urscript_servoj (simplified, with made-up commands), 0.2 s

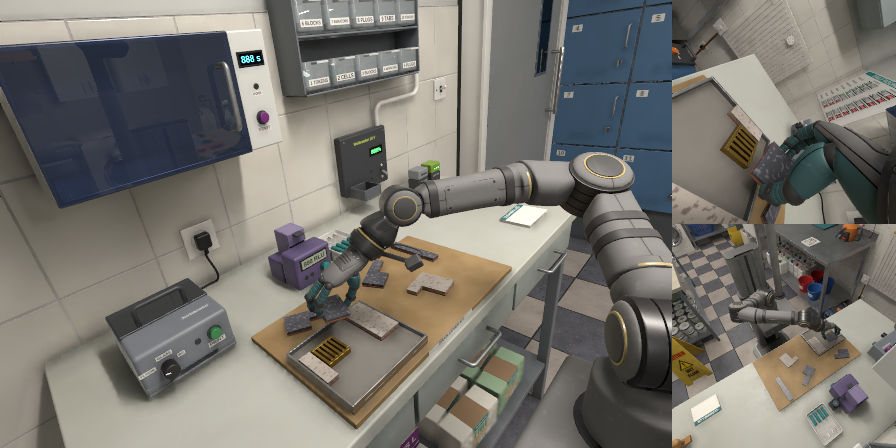R joints 62 66 98 112 -53 40 -35, 484 158 91, 28 10 -95, 22 96 17, 45, tips 13 10 105, 17 67 105, 3 68 105. Torso joints 497. Base. Camera 61 484 494, 69 -59 -41, -69 -72 -13
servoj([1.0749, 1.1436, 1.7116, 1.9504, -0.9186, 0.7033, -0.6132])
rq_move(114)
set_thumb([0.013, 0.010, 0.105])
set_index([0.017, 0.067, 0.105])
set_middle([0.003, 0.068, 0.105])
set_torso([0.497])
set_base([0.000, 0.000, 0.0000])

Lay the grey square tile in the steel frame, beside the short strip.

servoj([0.9934, 1.1534, 1.7326, 1.9965, -0.8509, 0.7568, -0.6162])
rq_move(160)
set_thumb([0.014, 0.032, 0.101])
set_index([0.018, 0.053, 0.102])
set_middle([0.003, 0.061, 0.103])
set_base([0.000, 0.000, -0.0004])
